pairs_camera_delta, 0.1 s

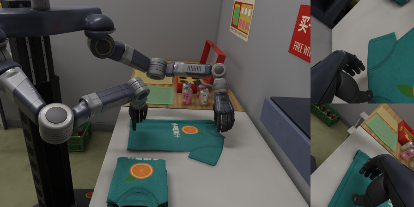R -89 88 1074, -4 91 42, -4 -42 90, 48, tips 15 15 124, 21 78 125, 4 79 125, -13 79 121, -27 81 109. L 274 97 1090, 1 90 43, -3 -43 90, 48, tips 15 -15 125, 21 -79 125, 4 -78 126, -12 -79 121, -27 -81 109. Base. Camera 1420, 4 -90 -42

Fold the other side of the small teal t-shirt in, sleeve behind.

R: position x=+1 y=+7 z=-5 rotation rx=+0.4 ry=+0.1 rz=-0.3 grip=+1 thumb thumb_x=+0 thumb_y=-1 thumb_z=+0 index index_x=+0 index_y=+0 index_z=+0 middle middle_x=+0 middle_y=+0 middle_z=+0 ring ring_x=+0 ring_y=+0 ring_z=+0 little little_x=+0 little_y=+0 little_z=+0 | L: position x=+0 y=+6 z=-5 rotation rx=-0.1 ry=+0.0 rz=-0.1 grip=+1 thumb thumb_x=+0 thumb_y=+0 thumb_z=+0 index index_x=+0 index_y=+0 index_z=+0 middle middle_x=+0 middle_y=-1 middle_z=+0 ring ring_x=-1 ring_y=+1 ring_z=+1 little little_x=+0 little_y=+1 little_z=+0 | base forward=+0 left=+0 turn_left=+0.0
